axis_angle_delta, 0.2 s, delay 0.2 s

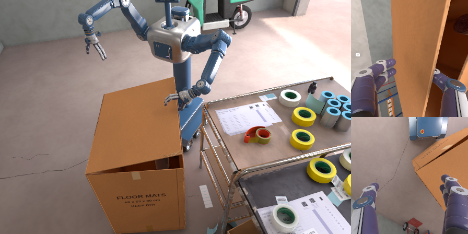R 557 -279 1082, 0 0 -100, 0 100 0, 126, tips 0 -75 146, 12 74 147, -12 74 147. L 617 332 926, 46 -69 -56, -31 46 -83, 57, tips 0 38 145, 12 -36 146, -12 -36 147. Camera 1554 967 1915, -61 -39 -69, -51 86 -4

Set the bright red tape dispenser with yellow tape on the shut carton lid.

right position: 0.0 0.0 0.0; rotation: -0.36 -0.80 -0.48 0.1
left position: 0.0 0.9 -4.8; rotation: 0.78 0.59 0.21 1.7; gripper: 5.6; thumb: 0.0 0.0 0.0; middle: 0.0 0.0 -0.1
